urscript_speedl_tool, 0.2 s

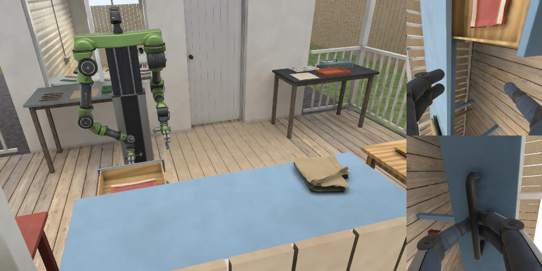R -553 1144 1768, 22 28 -93, 7 -96 -27, 0, tips 0 -5 144, 12 1 145, -12 2 144. L -288 974 1800, 19 59 -78, -14 81 57, 85, tips 0 52 145, 12 -50 146, -12 -50 147. Base. Camera 1857, -2 45 89, 100 4 0

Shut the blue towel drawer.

speedl(in_tool([-0.001, -0.002, 0.006, 0.00, 0.00, 0.00]), a=5) # right
rq_move(255) # right
set_thumb([0.000, 0.006, -0.004]) # right
set_index([0.000, -0.007, -0.002]) # right
set_middle([0.000, -0.002, -0.005]) # right
speedl(in_tool([0.000, -0.001, 0.002, 0.00, 0.00, 0.00]), a=5) # left
rq_move(83) # left
set_thumb([0.000, 0.000, 0.000]) # left
set_index([0.000, 0.000, 0.000]) # left
set_middle([0.000, 0.000, 0.000]) # left
set_base([0.000, 0.000, 0.00])
